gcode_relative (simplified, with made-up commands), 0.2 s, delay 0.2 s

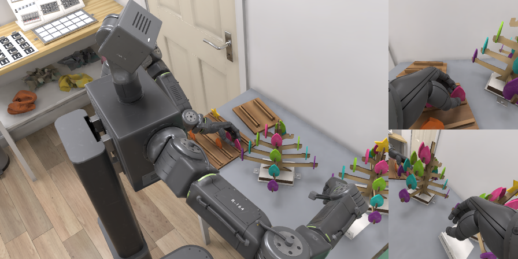R 448 -322 142, -10 27 -96, 78 62 10, 14, tips 10 28 104, 18 54 105, 4 54 105, -10 61 102, -23 63 92. L 407 106 44, 22 -66 -71, -97 -24 -8, 15, tips 10 -27 104, 17 -54 105, 4 -54 105, -11 -61 102, -23 -63 92. Base. Camera -123 -820 1139, 27 68 -69, 87 -48 -13

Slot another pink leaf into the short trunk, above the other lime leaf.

T1 G91 G1 X0.0 Y0.0 Z0.0 A0.0 B0.0 C0.0 S14.0
T2 G91 G1 X0.0 Y0.0 Z0.0 A0.0 B0.0 C0.0 S0.4
T2 M100 (index) 0.0 2.1 0.2
